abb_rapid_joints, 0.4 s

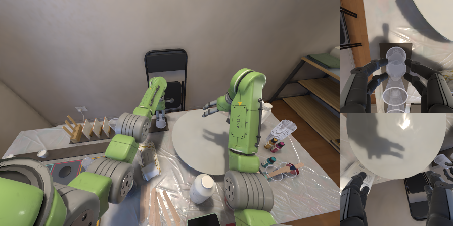R joints -3 -13 92 53 120 147 34, 554 -171 303, 34 2 -94, 0 100 2, 126, tips 18 -74 147, 18 74 147, -18 74 147, -18 -74 147. L joints -4 38 43 10 36 -111 57, 660 154 109, -1 0 -100, -96 -30 0, 35, tips 18 25 146, 18 -25 146, -18 -26 146, -18 26 146. Torso joints 675. Base. Camera 112 11 778, 65 9 -75, 14 -99 0
T_ROB_R: MoveAbsJ [-3.4,-12.6,92.4,52.7,120.5,147.0,33.9], vmax, fine, tool0;
T_ROB_R: g_MoveTo 126.1;
T_ROB_R: Set_thumb [18.4,-73.8,146.7];
T_ROB_R: Set_index [18.4,73.7,146.7];
T_ROB_R: Set_middle [-18.4,73.7,146.7];
T_ROB_R: Set_ring [-18.4,-73.7,146.7];
T_ROB_L: MoveAbsJ [-4.3,37.7,42.8,10.1,35.8,-110.6,57.3], vmax, fine, tool0;
T_ROB_L: g_MoveTo 34.7;
T_ROB_L: Set_thumb [18.4,25.3,146.3];
T_ROB_L: Set_index [18.4,-25.5,146.3];
T_ROB_L: Set_middle [-18.4,-26.0,145.9];
T_ROB_L: Set_ring [-18.4,25.6,146.3];
Set_torso [674.5];
Set_base [0.0,0.0,0.0];

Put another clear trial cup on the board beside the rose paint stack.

T_ROB_L: MoveAbsJ [-4.3,37.0,41.3,12.9,36.2,-111.5,57.8], vmax, fine, tool0;
T_ROB_L: g_MoveTo 29.7;
T_ROB_L: Set_thumb [18.4,22.8,146.5];
T_ROB_L: Set_index [18.4,-23.6,146.5];
T_ROB_L: Set_middle [-18.4,-25.0,146.1];
T_ROB_L: Set_ring [-18.4,23.4,146.5];
Set_base [-0.1,0.2,0.0];
